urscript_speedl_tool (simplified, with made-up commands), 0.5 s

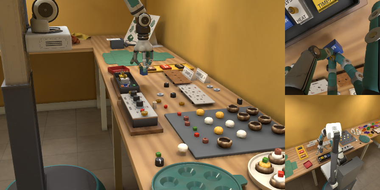R 3 428 1718, 1 100 1, 93 -1 36, 7, tips 0 -11 146, 102 -33 139, 7 9 147, -7 9 146, -102 -33 138. Base. Camera 528, 0 32 95, 100 1 0

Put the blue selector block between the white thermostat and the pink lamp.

speedl(in_tool([-0.124, -0.197, 0.000, 0.02, 0.00, 0.29]), a=5)
rq_move(255)
set_thumb([0.000, 0.000, 0.000])
set_index([0.000, 0.000, 0.000])
set_middle([0.000, 0.000, 0.000])
set_ring([0.000, 0.000, 0.000])
set_little([0.018, 0.006, 0.011])
set_base([0.000, 0.000, 0.000])
